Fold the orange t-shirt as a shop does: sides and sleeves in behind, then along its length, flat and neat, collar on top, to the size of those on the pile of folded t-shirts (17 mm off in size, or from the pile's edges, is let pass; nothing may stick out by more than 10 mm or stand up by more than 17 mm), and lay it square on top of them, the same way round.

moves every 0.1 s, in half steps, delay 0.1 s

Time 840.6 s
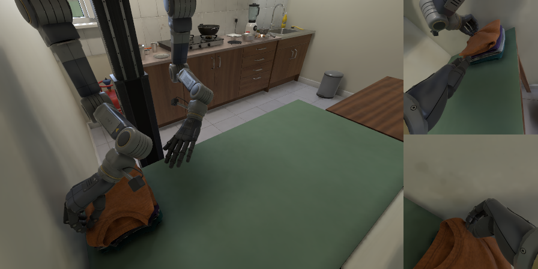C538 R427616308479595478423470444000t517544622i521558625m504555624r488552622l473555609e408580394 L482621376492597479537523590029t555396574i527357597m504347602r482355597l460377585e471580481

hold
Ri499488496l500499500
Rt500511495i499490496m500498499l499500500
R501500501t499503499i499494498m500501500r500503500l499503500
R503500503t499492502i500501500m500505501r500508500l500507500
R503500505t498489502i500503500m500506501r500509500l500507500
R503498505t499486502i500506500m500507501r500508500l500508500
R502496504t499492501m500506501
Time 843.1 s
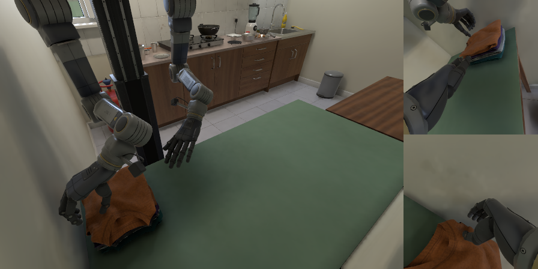C538 R431608311484597480423475442038t515520624i521573625m504574625r488574622l473576609e408580395 L482621375492597479537523590029t555396574i527357597m504347602r482355597l460377585e471580481

R502476513505498494500t500494500i500506500m500505500r500506500l500506500
R501478511505496494500
R501478511507494495500t501494500i500506500m500505500r500505500l500504500
R499478513507494495500i500504500m500504500l500504500
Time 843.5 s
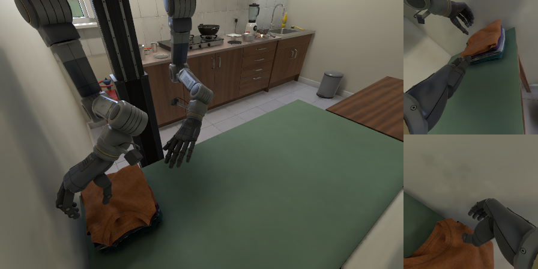C538 R431603313488598484423481439051t514514624i521580625m504579625r487580622l473582609e408580395 L482621376492597479537523590029t555396574i527357597m504347602r482355597l460377585e471580481

R498478514505496494500t500495500i500505500m500506500r500505500
R498478514505496494500
R498478514507494495500t500495500i500505500m500506500r500506500l500505500
R497480516507494495500t500496500m500504500r500504500
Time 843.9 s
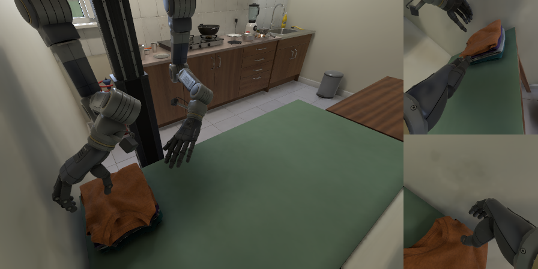C538 R432599316493599488425487435062t515508624i521585625m504586625r487586622l472586609e408580396 L482621376492597479537523590029t555396574i527357597m504347602r482355597l460377585e471580481

R495480517505494494500t500494500i500506500m500505500r500505500l501504499
R495480517507496493500i500504500l500504499
R495478517505496494500t500494500i500505500m500505500r500505500l500505498
R495478517505494494500r500504500
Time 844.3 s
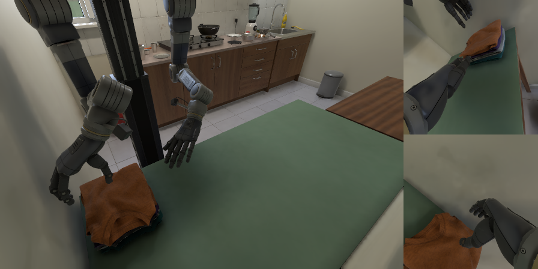C538 R431594320498600493427494432074t515502624i521591625m504591626r487591622l472593608e407581396 L482621376492597479537523590029t555396574i527357597m504347602r482355597l460377585e471580481

R493480520507494495500t500495500i500505500m500506500r500506500l500505498
R491482519507494495500
R491482519507496493500t500495500i500506500m500505500r500505500l499506497
R490480520507496493500
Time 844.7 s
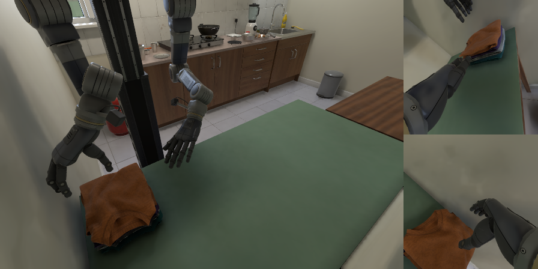C538 R430590324503600497430500428086t515496624i521597625m504598626r487598622l472598606e406581397 L482621376492597479537523590029t555396574i527357597m504347602r482355597l460377585e471580481

R489482522507494495500t500495500i500505500m500505500r500505500l500504498
R489482522507494495500
R491484522505496494500t500496499i500503499m500505500r500505500l500505497
R491486519504496496500
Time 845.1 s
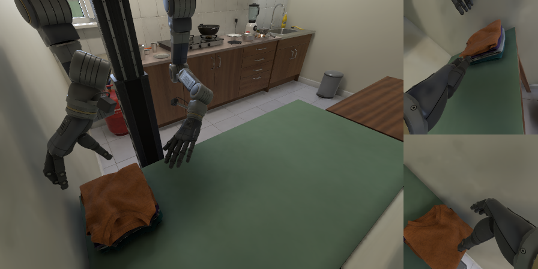C538 R428586328507600502433507426096t515491624i521603625m504603626r487603622l472601604e405581397 L482621376492597479537523590029t555396574i527357597m504347602r482355597l460377585e471580481

R492488515504496496500t500497499i500502499r500503500l499503498
R494492510m501501500
R496496507503500500500l499504498
hold
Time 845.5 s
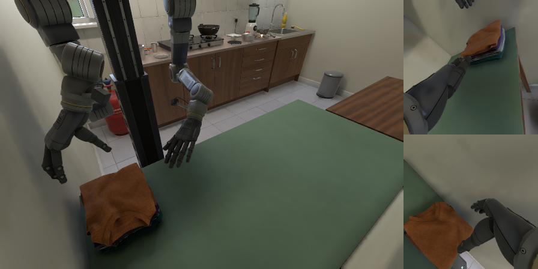C538 R427584331510599505435510425096t515488623i521605624m504606626r487607622l472601604e405581397 L482621376492597479537523590029t555396574i527357597m504347602r482355597l460377585e471580481

R499498501500500500500
hold
hold
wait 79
L498500496500502500500
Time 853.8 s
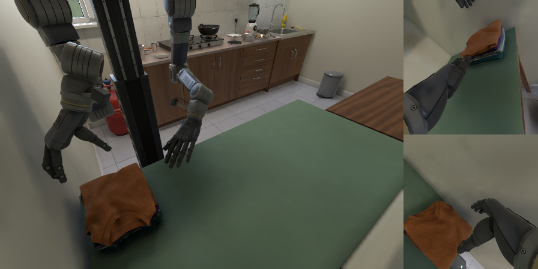C538 R427584331510599505435510425096t515487623i521605624m504606626r487607622l472605602e405581397 L482621376492597479537523590029t555396574i527357597m504347602r482355597l460377585e471580481

L495500488499506501500
L493498478499512501500
L494500471497516503500
L492500464495518503500
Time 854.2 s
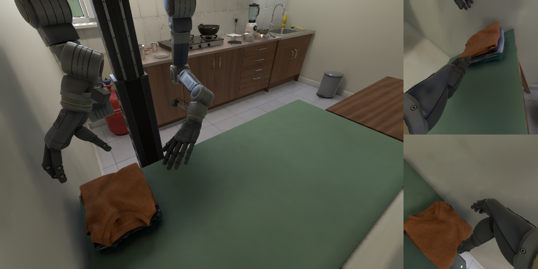C538 R427584331510599505435510425096t515487623i521605624m504606626r487607622l472605602e405581397 L481621373491597479541523588029t555396574i527357597m504347602r482355597l460377585e473581477

L489500458495520503500
L486500456497522503500
L486502456496524504500
L487504457495524503500
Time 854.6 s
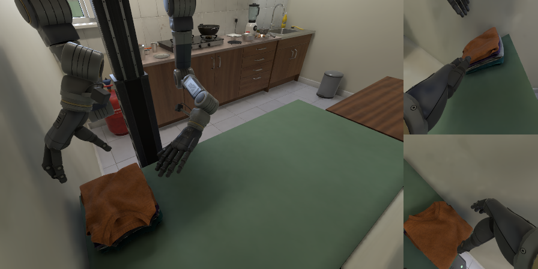C538 R427584331510599505435510425096t515487623i521605624m504606626r487607622l472605602e405581397 L478622363485596478554527580029t555396574i527357597m504347602r482355597l460377585e479583466

L489506458495524503500
L486510458496524504500
L486514461496524504500
L488514465495520503500
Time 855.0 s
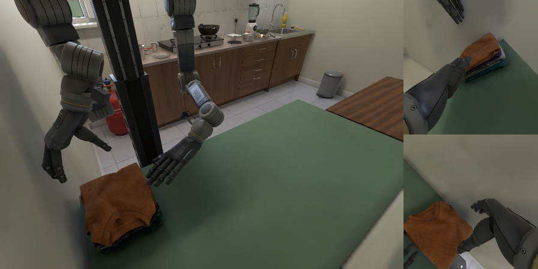C538 R427584331510599505435510425096t515487623i521605624m504606626r487607622l472605602e405581397 L475623353478595479567531568029t555396574i527357597m504347602r482355597l460377585e485582453

L490514472496518502500
L493510481499514501500
L495506488499508501500
hold
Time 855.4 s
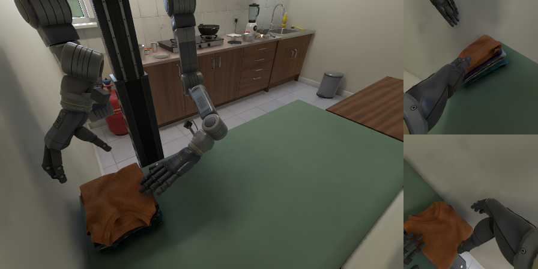C538 R427584331510599505435510425096t515487623i521605624m504606626r487607622l472605602e405581397 L473626347473594480575534557029t555396574i527357597m504347602r482355597l460377585e490579443

L499500501
hold
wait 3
L499500501
L499504501
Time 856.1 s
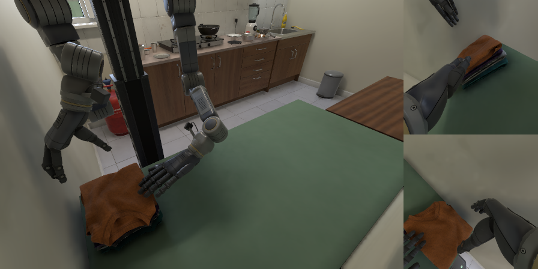C538 R427584331510599505435510425096t515487623i521605624m504606626r487607622l472605602e405581397 L473627346472594480576534556029t555396574i527357597m504347602r482355597l460377585e490579441

L499506501
L499508501
L500510503
L501508501
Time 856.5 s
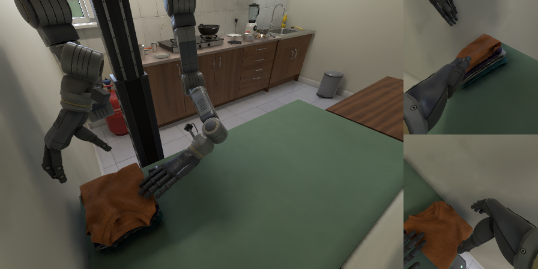C538 R427584331510599505435510425096t515487623i521605624m504606626r487607622l472605602e405581397 L472629346472594480576534556029t555396574i527357597m504347602r482355597l460377585e490579441

L500508500
L499508501
L499508501
L499508501
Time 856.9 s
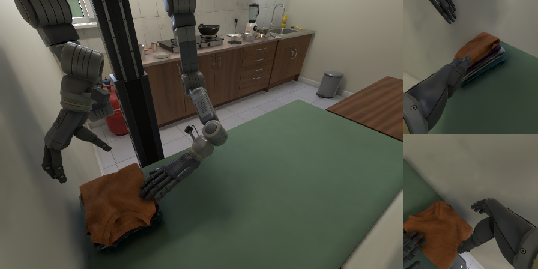C538 R427584331510599505435510425096t515487623i521605624m504606626r487607622l472605602e405581397 L473631346472594480576534556029t555396574i527357597m504347602r482355597l460377585e490579441

L500508503
L500508503
L499510501
L499510501
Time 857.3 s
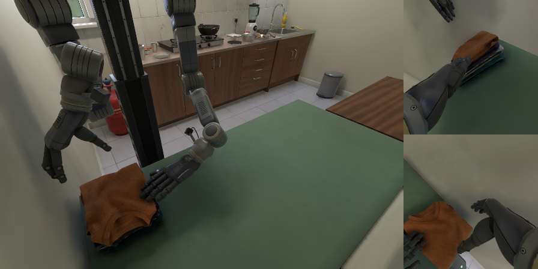C538 R427584331510599505435510425096t515487623i521605624m504606626r487607622l472605602e405581397 L473633346472594480576534556029t555396574i527357596m504346602r482355597l460377585e490579440

L500510503
L500512503r500501501
L499512501i500501502
L499498501500500500500i499502503m500503503
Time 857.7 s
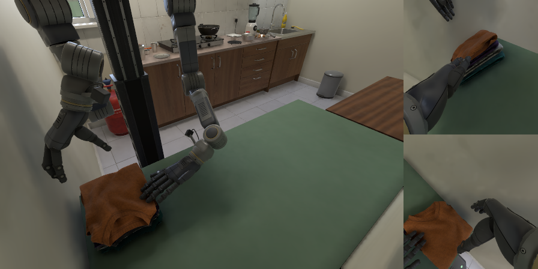C538 R427584331510599505435510425096t515487623i521605624m504606626r487607622l472605602e405581397 L473634346472594479575535556031t555396574i527355595m504345599r482354596l460377585e490578440

L499496501501500499500m500504504r500503503
Li499502503m500503504
hold
Lm500503504r500501502
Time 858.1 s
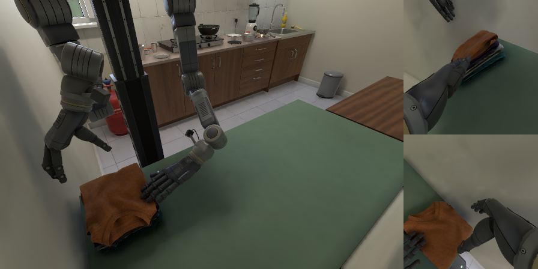C538 R427584331510599505435510425096t515487623i521605624m504606626r487607622l472605602e405581397 L473634345471593478575536555030t555396574i527356596m505346601r482355597l460377585e490579440

hold
hold
hold
Lm499503503
L499502504504500498500
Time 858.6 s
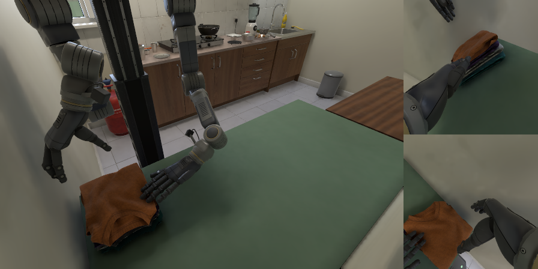C538 R427584331510599505435510425096t515487623i521605624m504606626r487607622l472605602e405581397 L473634346471593478575536555029t555396574i527356597m505346602r483355598l460377585e490579440

L499504504i499502501
L500504503503500497500
L502504504i500501500r500501501
L503504505
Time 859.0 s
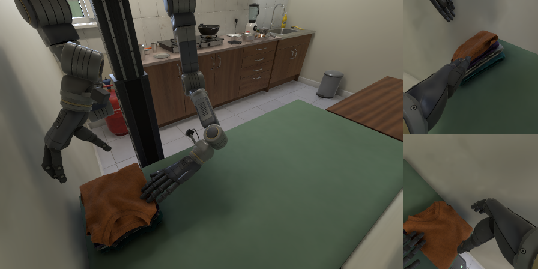C538 R427584331510599505435510425096t515487623i521605624m504606626r487607622l472605602e405581397 L473634346471593479575536555029t555396574i526357597m504346602r482355598l460377585e490578440

L505504507
L505504507r500502501
L505504507
L506504508i500502502m500504504
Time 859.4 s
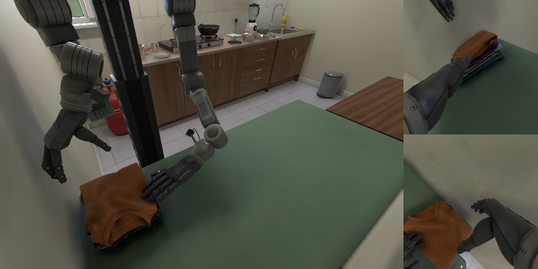C538 R427584331510599505435510425096t515487623i521605624m504606626r487607622l472605602e405581397 L473634346472594479575535555030t555396574i526356596m504346601r482355597l460377585e490579440

L506504508
L505502507m500504505
L506502508
Li501501502r500501502
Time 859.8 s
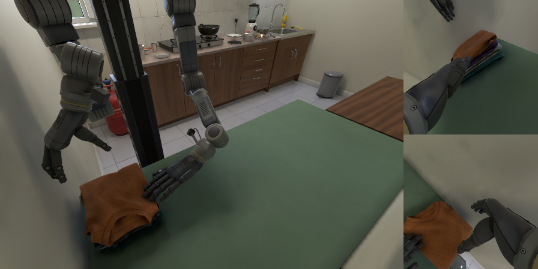C538 R427584331510599505435510425096t515487623i521605624m504606626r487607622l472605602e405581397 L474634347472594479575535556029t555396574i526357596m504346601r482356597l460377585e490579441

L503504505
Lm500505505
Lr500500501
hold
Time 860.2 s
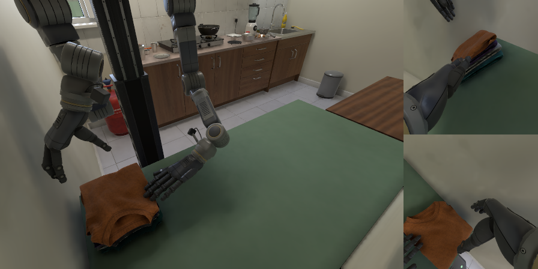C538 R427584331510599505435510425096t515487623i521605624m504606626r487607622l472605602e405581397 L475634347472594479575535556029t555396574i527357597m504346601r482356598l460377585e490579441

Li500501502m501505505
Lr500501500
hold
Li500500499r500501500
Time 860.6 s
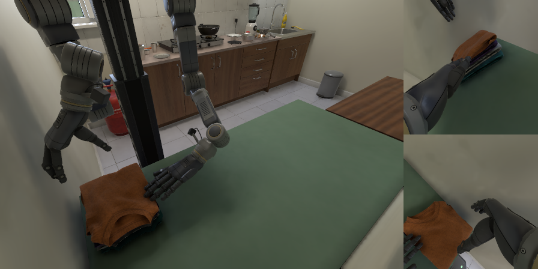C538 R427584331510599505435510425096t515487623i521605624m504606626r487607622l472605602e405581397 L475634347472594479575535556029t555396574i527356597m505346601r482356599l460377585e490579441

Lm500505505r500501500
Lr500501499
Li500500499m500504505r500501499
Li500499498r499497493
Li500498497r499500497
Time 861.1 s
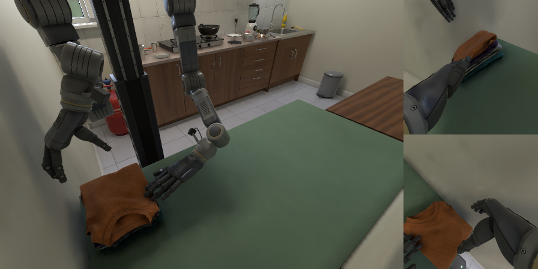C538 R427584331510599505435510425096t515487623i521605624m504606626r487607622l472605602e405581397 L475634347471593479575536555028t555396574i527358599m505347602r483358601l460377585e490579441

Li500498496r499496492
Li500498496r500497497
Li500499496m499504504r500499500
Li500498495r500500502
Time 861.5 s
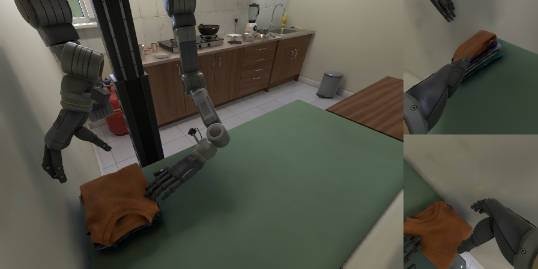C538 R427584331510599505435510425096t515487623i521605624m504606626r487607622l472605602e405581397 L475634347471593479575536556029t555396574i527357598m505347602r482354594l460377585e490579441

Li500498494r501502503
Li500499498
Li500501502
Li500503505
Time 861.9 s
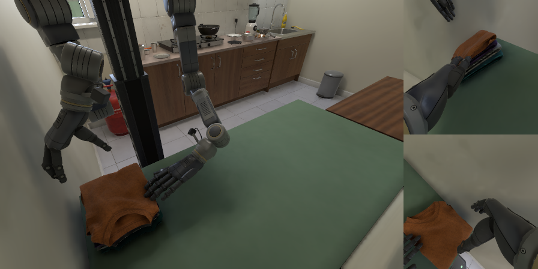C538 R427584331510599505435510425096t515487623i521605624m504606626r487607622l472605602e405581397 L475634347471594479575535556030t555396574i527355592m504346601r482355597l460377585e490579441

Li500502504
Li500502503m500505506
Li500500501
Li500500501r500500501
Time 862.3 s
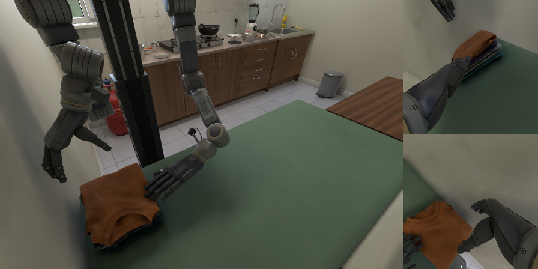C538 R427584331510599505435510425096t515487623i521605624m504606626r487607622l472605602e405581397 L475634347471594479575535556029t555396574i527357596m504346602r483355597l460377585e490579441

hold
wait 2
Li500501501
Lr500500499
Lm500505505
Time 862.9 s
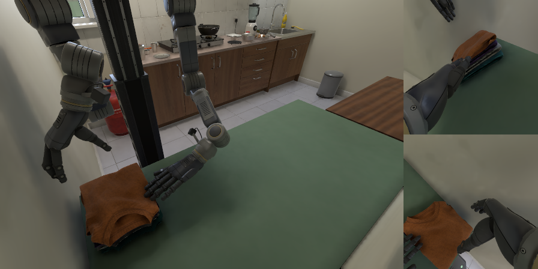C538 R427584331510599505435510425096t515487623i521605624m504606626r487607622l472605602e405581397 L475634347471593479575536556029t555396574i527356597m504346602r483355598l460377585e490579441

hold
hold
Lr500500501
hold
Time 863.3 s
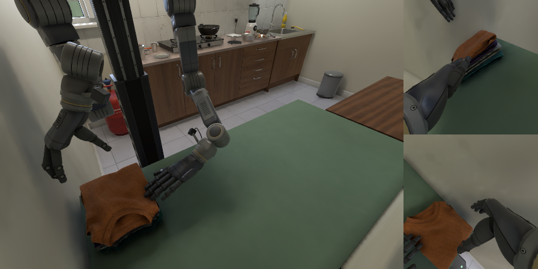C538 R427584331510599505435510425096t515487623i521605624m504606626r487607622l472605602e405581397 L475634347471593479575536556029t555396574i527356597m504347602r483355597l460377585e490579441

hold
hold
Li499501500
hold
hold
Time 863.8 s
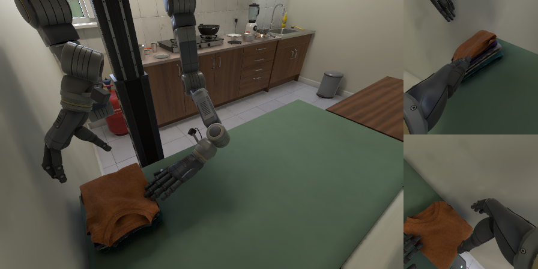C538 R427584331510599505435510425096t515487623i521605624m504606626r487607622l472605602e405581397 L475634347471593479575536556029t555396574i527357597m504347602r483355598l460377585e490579441

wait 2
Li500501501
hold
Li500501502
hold
Li500500501
hold
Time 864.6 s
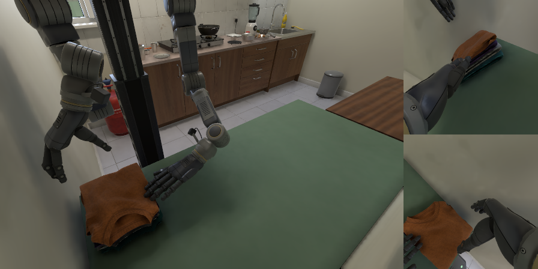C538 R427584331510599505435510425096t515487623i521605624m504606626r487607622l472605602e405581397 L475634347471593479575536556029t555396574i526357597m504347602r483355598l460377585e490579441

hold
hold
hold
hold
Li501501501
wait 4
Lm499505505
Li500501500
hold
hold
Li500500501
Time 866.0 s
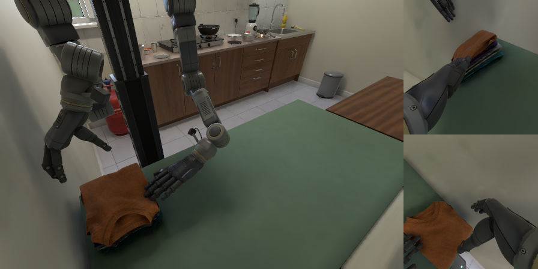C538 R427584331510599505435510425096t515487623i521605624m504606626r487607622l472605602e405581397 L475634347471593479575536556029t555396574i527357597m504347602r483355598l460377585e490579441

hold
hold
Lr500501500
Lm500505506
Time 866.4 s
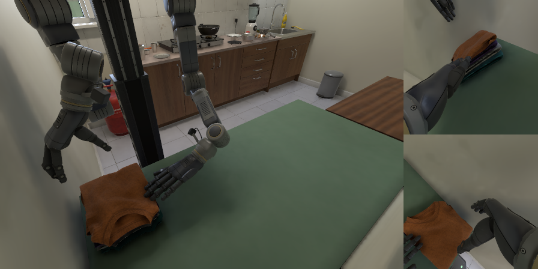C538 R427584331510599505435510425096t515487623i521605624m504606626r487607622l472605602e405581397 L475634347471593479575535556029t555396574i527356597m504347602r483355598l460377585e490579441

hold
hold
hold
Li499501501
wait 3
Li500501500
hold
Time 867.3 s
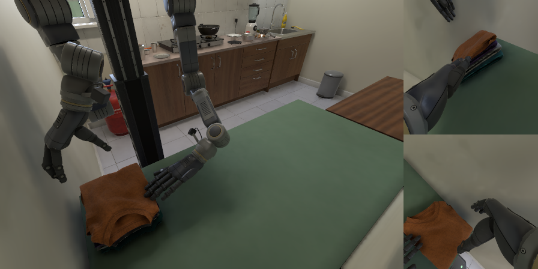C538 R427584331510599505435510425096t515487623i521605624m504606626r487607622l472605602e405581397 L475634347471593479575536555029t555396574i526357597m504347602r483356597l460377585e490579441

hold
L500496503
L500486503
L499476501503502497500i500500501
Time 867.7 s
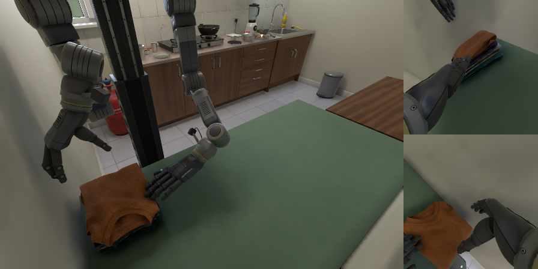C538 R427584331510599505435510425096t515487623i521605624m504606626r487607622l472605602e405581397 L475633347471593479575535556028t555396574i526357597m504347603r483356597l460377585e490579441

L496468502m500503502r500499500
L491468498i500499500m500500499
L487474494m500496496
L476480482499500501500m500495496
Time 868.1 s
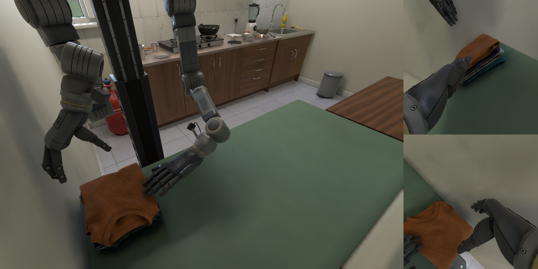C538 R427584331510599505435510425096t515487623i521605624m504606626r487607622l472605602e405581397 L474628347472594480576534555027t555396574i526357597m504352607r483354597l460377585e490579442

L464486471m500497497
L457490467499500501500
L454492465497500503500m500498498
L455496466m500497497
